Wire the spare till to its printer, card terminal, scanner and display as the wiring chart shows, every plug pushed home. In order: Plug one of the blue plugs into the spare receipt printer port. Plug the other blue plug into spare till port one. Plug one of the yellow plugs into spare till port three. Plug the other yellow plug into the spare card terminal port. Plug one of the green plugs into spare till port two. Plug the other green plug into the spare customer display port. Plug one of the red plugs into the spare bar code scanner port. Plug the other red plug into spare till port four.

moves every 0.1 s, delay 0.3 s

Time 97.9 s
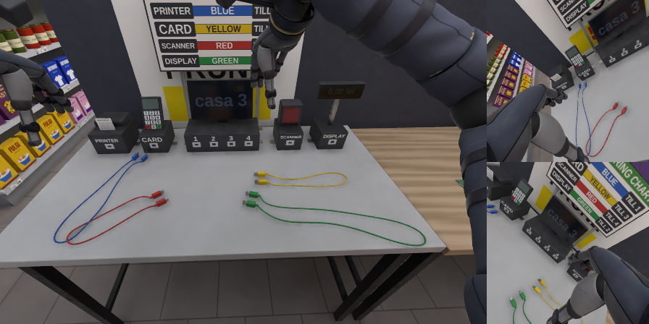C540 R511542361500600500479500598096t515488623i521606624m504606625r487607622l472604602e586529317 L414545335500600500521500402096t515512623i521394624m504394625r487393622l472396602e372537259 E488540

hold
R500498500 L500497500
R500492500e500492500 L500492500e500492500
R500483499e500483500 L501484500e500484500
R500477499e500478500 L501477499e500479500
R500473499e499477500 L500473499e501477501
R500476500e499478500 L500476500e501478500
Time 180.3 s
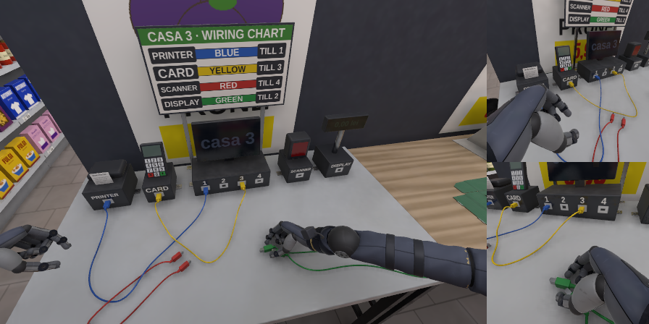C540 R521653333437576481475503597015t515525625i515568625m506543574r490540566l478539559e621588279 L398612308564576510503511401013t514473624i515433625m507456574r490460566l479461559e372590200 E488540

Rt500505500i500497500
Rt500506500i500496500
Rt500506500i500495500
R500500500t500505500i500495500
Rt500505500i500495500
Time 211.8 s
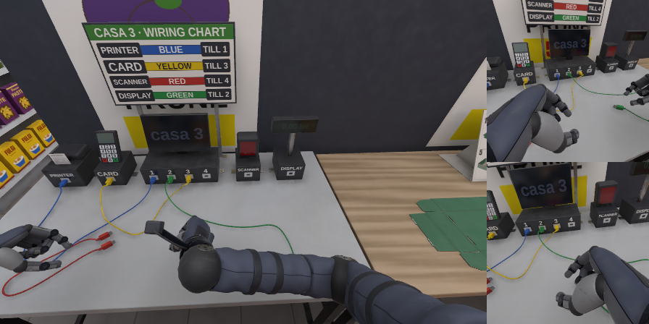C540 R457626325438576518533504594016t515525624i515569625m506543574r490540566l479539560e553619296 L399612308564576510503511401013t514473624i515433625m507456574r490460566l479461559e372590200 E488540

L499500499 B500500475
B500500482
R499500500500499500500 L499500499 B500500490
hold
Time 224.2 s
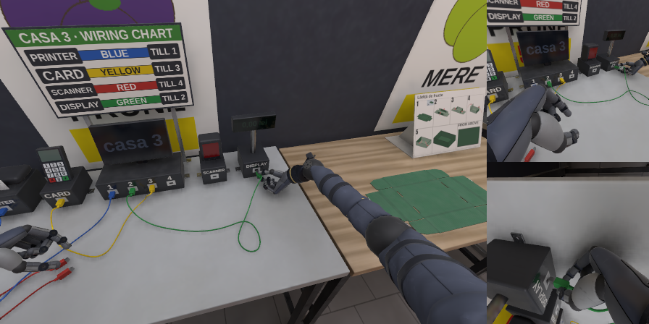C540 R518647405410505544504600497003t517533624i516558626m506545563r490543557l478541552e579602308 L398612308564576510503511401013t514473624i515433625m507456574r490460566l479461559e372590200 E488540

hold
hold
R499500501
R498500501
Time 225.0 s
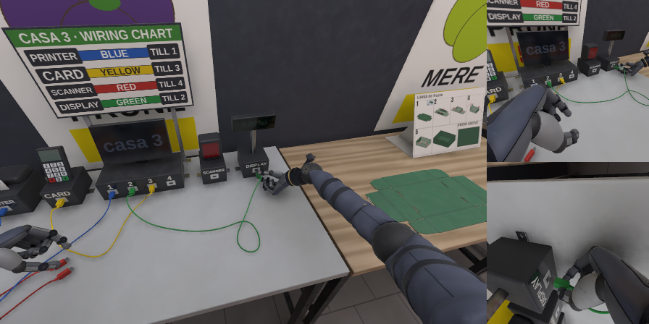C540 R517646406411504546506600503003t516533624i516558626m506545563r490543557l478541552e580603307 L398612308564576510503511401013t514473624i515433625m507456574r490460566l479461559e372590200 E488540

hold
hold
hold
hold
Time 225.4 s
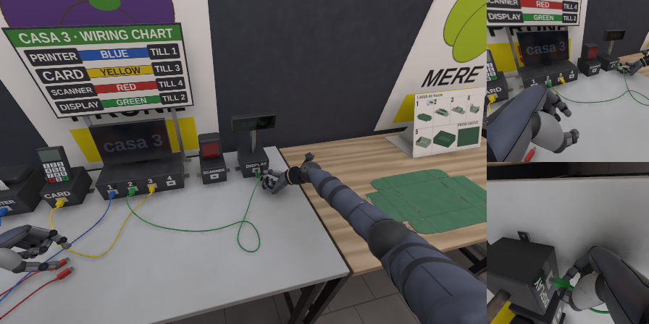C540 R517647407411504546506600503003t516533624i516558626m506545563r490543557l478541552e578603308 L398612308564576510503511401013t514473624i515433625m507456574r490460566l479461559e372590200 E488540

R499498504t501510497i502489496
R498497507t501512496i502487495
R497497509t502514495i503484494
R497498509t502517494i503482493m500500499r500500499
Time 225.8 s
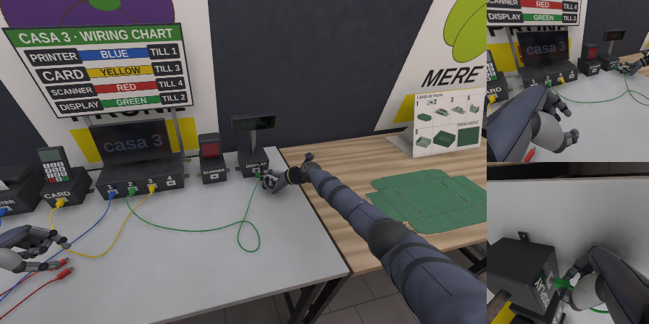C540 R517647407411504546506600503003t516534624i516558626m506545563r490543557l478541552e578603308 L398612308564576510503511401013t514473624i515433625m507456574r490460566l479461559e372590200 E488540

Rt502519493i504479491
R499497503501501500500t502521492i504476490l500501499
R499497503t503523490i505473487
Rt503524490i504472486
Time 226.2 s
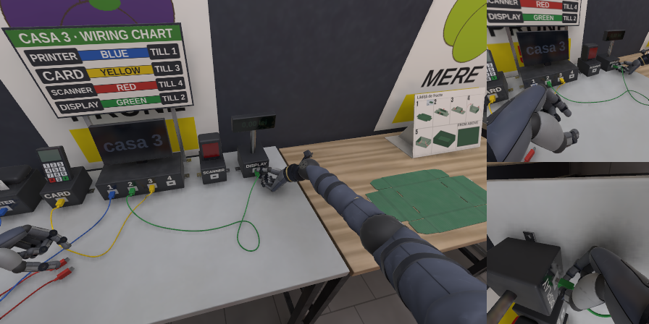C540 R516646410411505545507600503002t515535624i516558625m506545563r490543556l478541551e575601310 L398612308564576510503511401013t514473624i515433625m507456574r490460566l479461559e372590200 E488540

Ri504471486
Ri504472486
R499497503t504527487i506468483
R499497505t505531485i507465480
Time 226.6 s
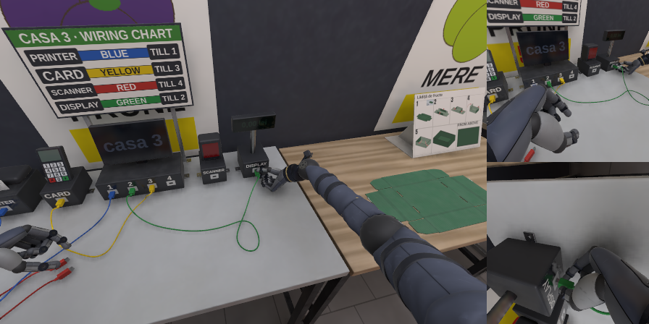C540 R516646410411505546507600503001t515536623i516559626m506545563r490543556l478542551e575601310 L398612308564576510503511401013t514473624i515433625m507456574r490460566l479461559e372590200 E488540

R500496507t505531484i507464479
R500495508
R500495508i508464480
R500495508
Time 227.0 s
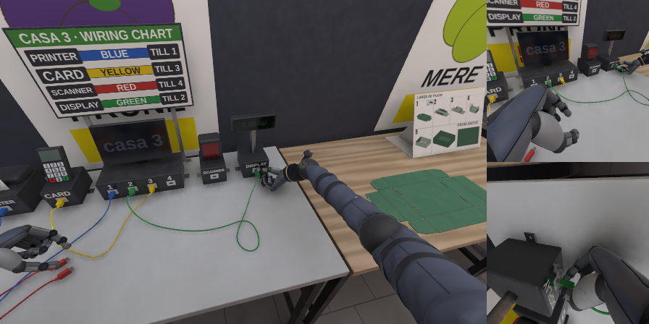C540 R516646411411505546507600503000t514537623i516559626m507545562r490543556l478542551e574601311 L398612308564576510503511401013t514473624i515433625m507456574r490460566l479461559e372590201 E488540

hold
hold
R498494508
R497494509
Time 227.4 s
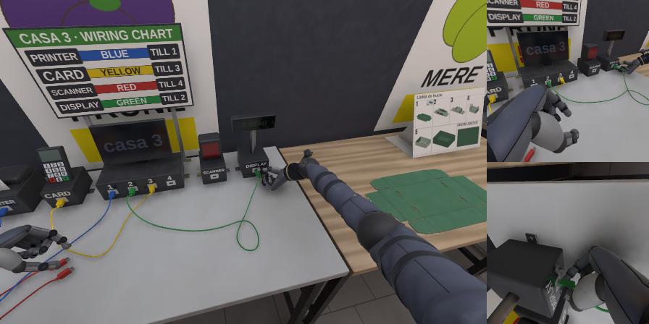C540 R517646411411505545507600503000t513537623i516559626m507545562r490543556l478542551e573600312 L398612308564576510503511401013t514473624i515433625m507456574r490460566l479461559e372590201 E488540

R497493510
R497493509
R497493508
hold
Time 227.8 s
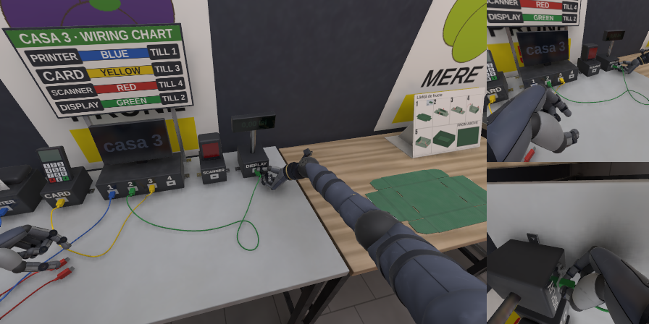C540 R516646412411505545507600502000t513538622i515560626m507545562r490543556l478542551e572599312 L398612308564576510503511401013t514473624i515433625m507456574r490460566l479461559e372590200 E488540

hold
R499497504
R500500500
R500500498
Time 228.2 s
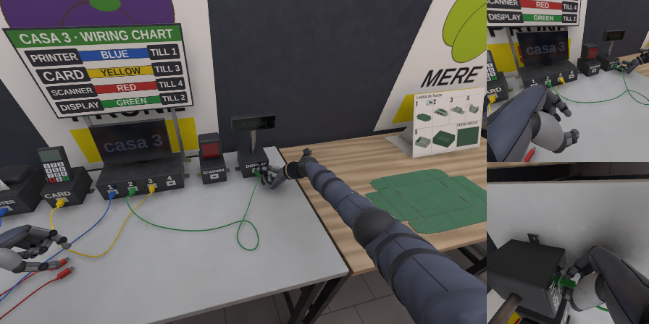C540 R516646413411505545507600502000t513538622i515560626m507545562r490543556l478542551e571599313 L398612308564576510503511401013t514473624i515433625m507456574r490460566l479461559e372590201 E488540

R500500498t505531484
R500500498
R500500498500500500500t503525489i506470485
Rt502518493i504476490m500500499
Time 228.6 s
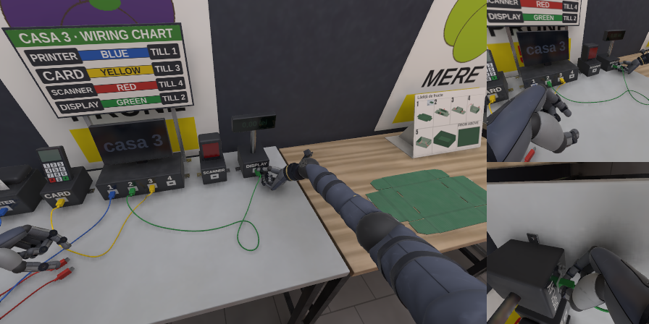C540 R516646411411504546507600504000t515537623i516559626m507545562r490543556l478542551e573600311 L398612308564576510503511401013t514473624i515433625m507456574r490460566l479461559e372590200 E488540

Rt502522491i505473488
Rt503526488i505470485 E502500
R501499500m500500501 E519500
E548500
E580501
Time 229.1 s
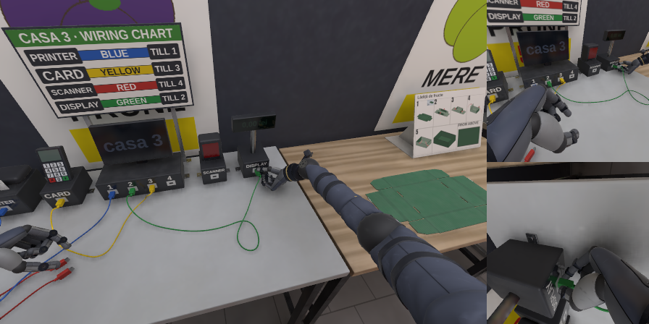C540 R516646411411504546507600503001t516537623i519559626m507545562r490543556l478542551e574601311 L398612308564576510503511401013t514473624i515433625m507456574r490460566l479461559e372590200 E488540

E601501
E604501
E587501
E555500
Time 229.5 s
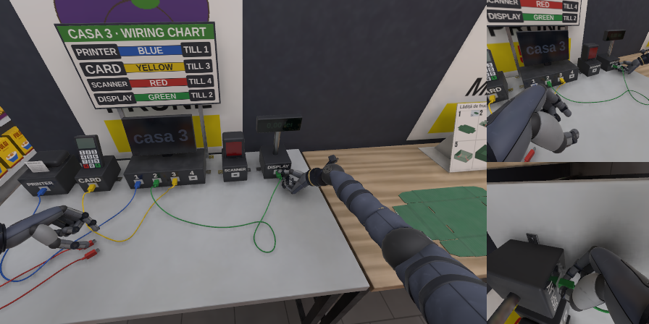C540 R557646403424504565507600502000t514537623i516559626m507545563r490543556l478542551e590601292 L418612328565576495481511402013t514473624i515433625m507456574r490460566l479461559e369590229 E501540

hold
hold
hold
hold
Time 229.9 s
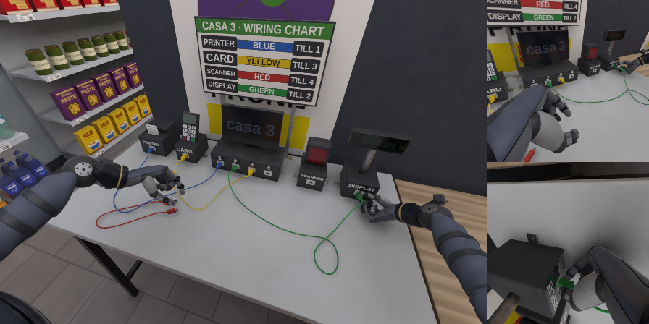C540 R613646372451504587508600499000t514537623i516559626m507545563r490543556l478542551e606600257 L458612350559576473448511415013t514473624i515433625m507456574r490460566l479461559e377590274 E521540

hold
Rt502526488
Rt501520492i504477490
Rt500507498i501492498
Rt500499500i499501500
Rt500498500i498502500
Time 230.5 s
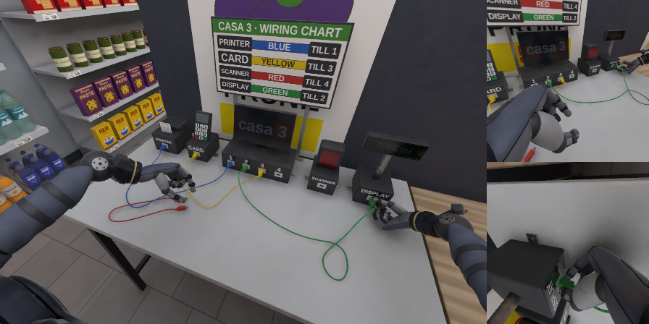C540 R616646370453504588508600499001t514537623i516559626m507545563r490543556l478542551e607601255 L460612351559576472447511416013t514473624i515433625m507456574r490460566l479461559e378590277 E522540

Rt500497500i499502499
Rt500496500i499503499
Rt500492501i499507499m500498503r500498504l500498503
Rm500499503l500499503
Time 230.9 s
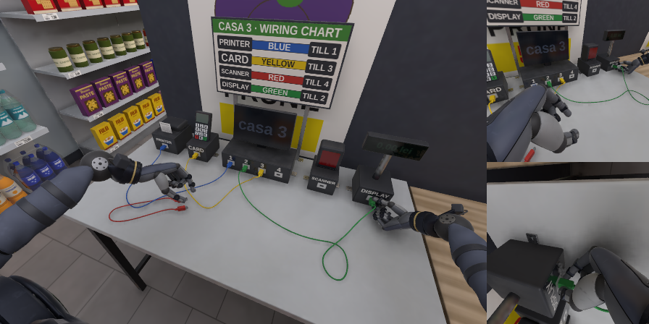C540 R616646370453504588507600499004t515535623i516562626m507545563r490543556l478542551e607601255 L460612351559576472447511416013t514473624i515433625m507456574r490460566l479461559e378590277 E522540

Rt500495501i499503500m500499507r500498507l501498506
Ri500501500m500500506r500500504l501499503
Rm500501505r500500504l501498503 L500499501501499500500
R504500497m500501503r500500502l501499503 L498496505504494500500
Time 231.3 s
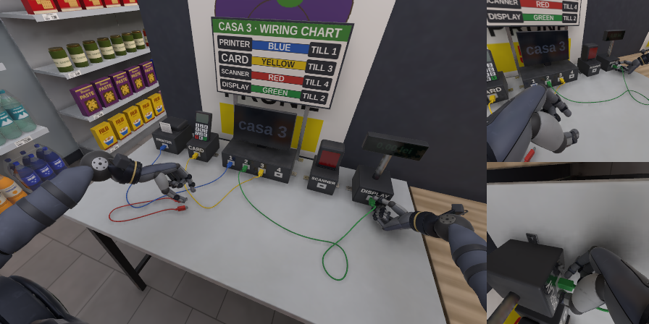C540 R616646370453504588508600499014t515527624i515568625m507544565r490541559l478541553e607601255 L460612351559576472447511416013t514473624i515433625m507456574r490460566l479461559e378590277 E522540

R508500494r500500502 L495493509508489499500
R512500491m500500502r500500502 L490494511508486499500
R513498488l500500501e509497491 L484497513507485500500
R508488486502497499500r500499501 L479501514506484500500
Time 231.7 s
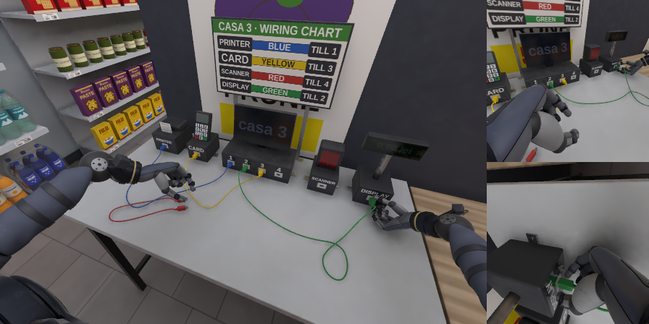C540 R617646369453505588508600499015t514526624i515568625m507544572r490541564l479539558e608601254 L460611353561577479452514413013t514473624i515433625m507456574r490460566l479461559e378591274 E522540

R501477485505494497500m500499501 L475504515504484500500
R498474482508491495500i500499500 L473508514502484500500
R498476479511488494500 L472512513499483500500
R498478476513487493500 L473517510497483499500
